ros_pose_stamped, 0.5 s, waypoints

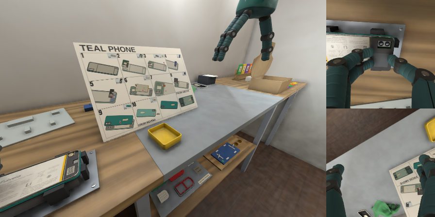R 510 -282 232, 0 0 -100, 0 100 0, 126, tips 0 -75 146, 12 74 147, -12 74 147. L 315 259 62, 0 0 -100, -43 90 0, 22, tips 0 20 145, 12 -19 146, -12 -19 146. Base. Camera 198 -12 226, 90 -12 -43, -13 -99 0
right_pose: {position: {x: 0.5096, y: -0.2817, z: 0.2316}, orientation: {x: 0.000, y: 1.000, z: 0.000, w: 0.000}}
right_gripper: {position: 0.1261}
right_thumb: {thumb_x: 0.0000, thumb_y: -0.0749, thumb_z: 0.1456}
right_index: {index_x: 0.0115, index_y: 0.0736, index_z: 0.1467}
right_middle: {middle_x: -0.0115, middle_y: 0.0736, middle_z: 0.1467}
left_pose: {position: {x: 0.3153, y: 0.2592, z: 0.0616}, orientation: {x: -0.222, y: 0.975, z: -0.002, w: 0.001}}
left_gripper: {position: 0.0215}
left_thumb: {thumb_x: 0.0000, thumb_y: 0.0200, thumb_z: 0.1447}
left_index: {index_x: 0.0115, index_y: -0.0186, index_z: 0.1462}
left_middle: {middle_x: -0.0115, middle_y: -0.0186, middle_z: 0.1462}
base: {forward: 0.0000, left: 0.0000, turn_left: 0.000}

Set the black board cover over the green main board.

right_pose: {position: {x: 0.5096, y: -0.2817, z: 0.2317}, orientation: {x: 0.000, y: 1.000, z: 0.000, w: 0.001}}
left_pose: {position: {x: 0.3153, y: 0.2592, z: 0.0556}, orientation: {x: -0.229, y: 0.974, z: 0.001, w: 0.001}}
left_gripper: {position: 0.0066}
left_thumb: {thumb_x: 0.0000, thumb_y: 0.0168, thumb_z: 0.1438}
left_index: {index_x: 0.0115, index_y: -0.0160, index_z: 0.1456}
left_middle: {middle_x: -0.0115, middle_y: -0.0169, middle_z: 0.1458}
base: {forward: 0.0003, left: 0.0004, turn_left: 0.000}
